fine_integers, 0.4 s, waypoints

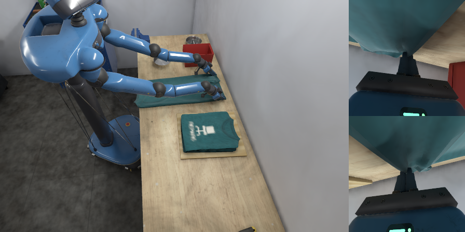R 875 -145 903, 72 5 -69, 1 100 9, 5. L 880 120 900, 72 -8 -69, 3 100 -8, 2. Base. Camera 343 -1029 1991, 11 57 -81, 99 -16 3
87519,-14526,90259,562,23304,991,508,88042,11978,90013,-127,23297,-1109,240,0,0,0

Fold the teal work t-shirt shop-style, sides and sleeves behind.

87618,-14625,89939,551,23369,939,0,88058,12003,89650,-126,23362,-1086,364,2,-4,-4
